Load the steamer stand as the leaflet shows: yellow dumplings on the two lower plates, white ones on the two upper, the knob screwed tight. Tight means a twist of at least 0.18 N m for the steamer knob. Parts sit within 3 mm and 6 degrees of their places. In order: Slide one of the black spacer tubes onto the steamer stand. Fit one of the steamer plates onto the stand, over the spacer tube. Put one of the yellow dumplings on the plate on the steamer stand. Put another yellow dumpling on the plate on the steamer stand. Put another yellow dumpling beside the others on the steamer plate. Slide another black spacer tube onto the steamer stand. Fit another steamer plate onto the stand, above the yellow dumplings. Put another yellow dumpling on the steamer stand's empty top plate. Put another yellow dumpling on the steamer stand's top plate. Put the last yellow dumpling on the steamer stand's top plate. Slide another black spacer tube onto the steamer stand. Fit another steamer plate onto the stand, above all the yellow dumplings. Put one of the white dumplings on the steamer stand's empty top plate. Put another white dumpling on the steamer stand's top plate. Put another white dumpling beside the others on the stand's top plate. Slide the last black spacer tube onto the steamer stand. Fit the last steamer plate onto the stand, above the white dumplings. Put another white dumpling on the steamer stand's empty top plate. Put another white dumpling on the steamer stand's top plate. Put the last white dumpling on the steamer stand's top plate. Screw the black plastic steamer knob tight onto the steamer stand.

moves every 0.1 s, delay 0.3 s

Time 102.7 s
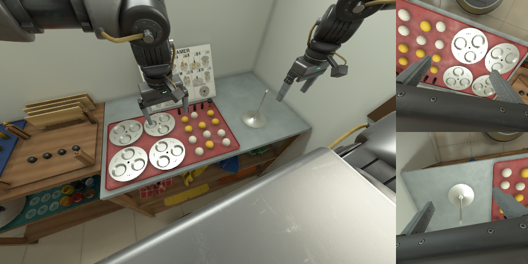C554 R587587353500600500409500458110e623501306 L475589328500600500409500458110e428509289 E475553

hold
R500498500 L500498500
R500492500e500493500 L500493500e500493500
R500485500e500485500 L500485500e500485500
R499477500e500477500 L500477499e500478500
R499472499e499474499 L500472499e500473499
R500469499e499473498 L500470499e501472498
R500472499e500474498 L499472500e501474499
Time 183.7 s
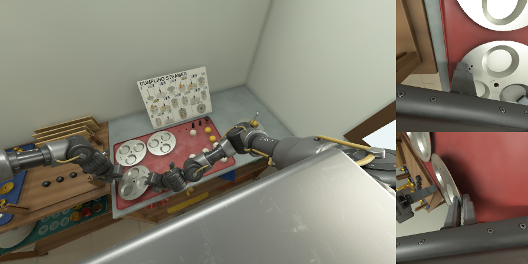C555 R436678297422561511561579491007e545619324 L399676303500600500599500510000e367572268 E478554

R521458515502505512500e531496507 L493445517499513500500
R523475515501505507500e527497504 L494449517499512500500
R517490509e517499501 L496466511499509500500
R507496504 L497485505500504500500
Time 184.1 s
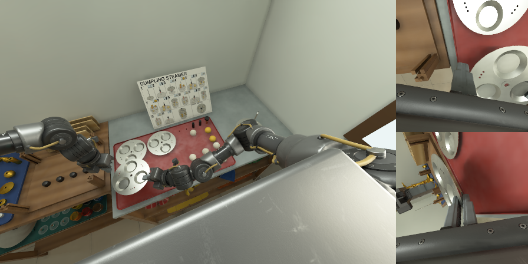C555 R442661301414548516547588491007e553617327 L396655309500600500600500496000e364556268 E478554

hold
hold
hold
hold
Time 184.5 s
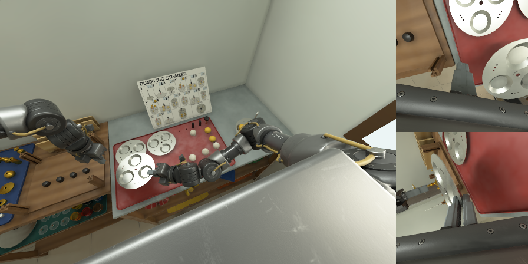C555 R445660303413547518546588491007e558616328 L395649311500600500600500490000e364550268 E478554

hold
L501499499
L501500499
hold
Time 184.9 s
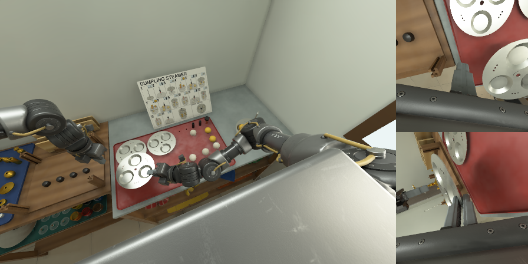C555 R445660303413547518546588491007e558616328 L395649311500600500600500490000e364550268 E478554

hold
hold
R510494506500503501500 L499490503500502500500
R521489512500505501500 L498482506500504500500
R536483522500508501500 L498483506500504500500
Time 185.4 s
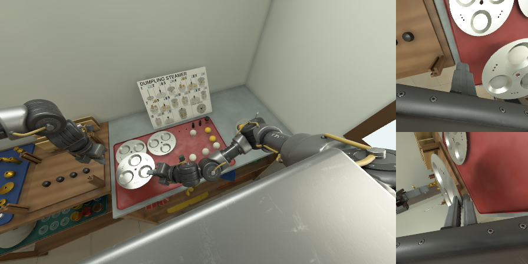C555 R445660303413547518546588491007e558616328 L395649311500600500600500490000e364550268 E478554

R546480528501510501500e544491503
R553478532501511501500e549488502
R554478533501512501500
R553478533500512501500
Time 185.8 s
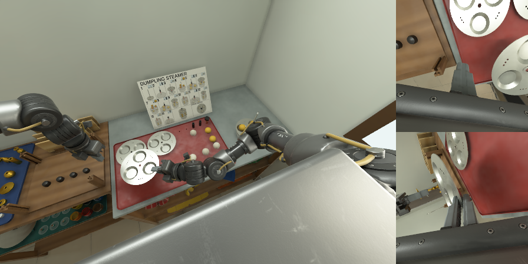C555 R454656308415546524545589487007e570614328 L394644313500600500599500486000e365547268 E478554

R553478533500512501500
R554478533500512501500e549477496
R555478533500512500500
R553478532501511500500
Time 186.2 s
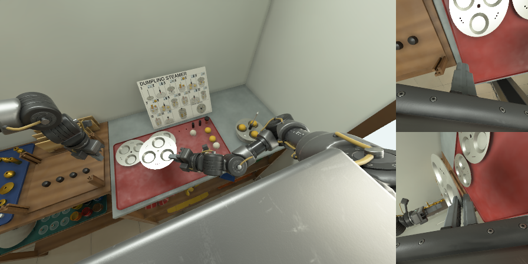C555 R474647321419546537542589481007e589609328 L394644313500600500599500486000e364547268 E478554

R553477533501511500500
R554477533501512501500
R554477533500512501500e544458490
R555478532500512500500
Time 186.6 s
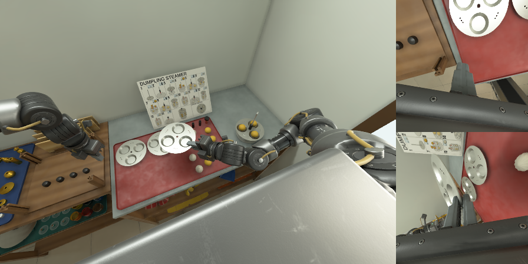C555 R494639333426546549538589475007e607598325 L394644313500600500599500486000e364547268 E478554

R554478532500512500500
R555479530500512500500
R557480527501512501500
R560487516501512500500
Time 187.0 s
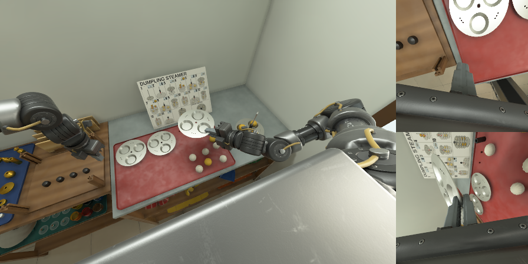C555 R518630347436546561533589468007e624581320 L394644313500600500599500486000e364547268 E478554

R563495506501513500500
R563505496500514500500
R563511493500513500500
R562514499500513500500
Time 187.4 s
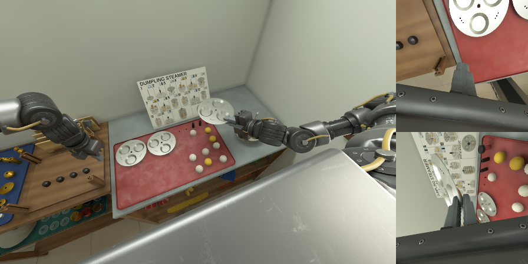C555 R537625354444546569528589464007e637568308 L394644313500600500599500486000e364547268 E478554

R563513510501512500500
R561512519501512500500
R559513523500510500500
R548513520500507500500
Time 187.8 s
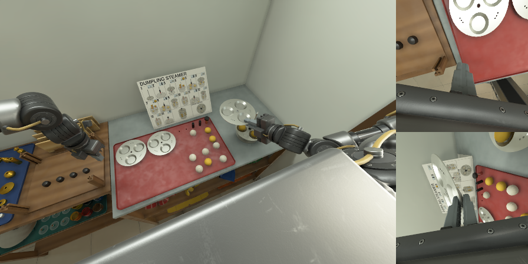C555 R564629354458546579521589459007e644561298 L394644313500600500599500486000e364547268 E478554

R534512514
R518508506
hold
R501500500
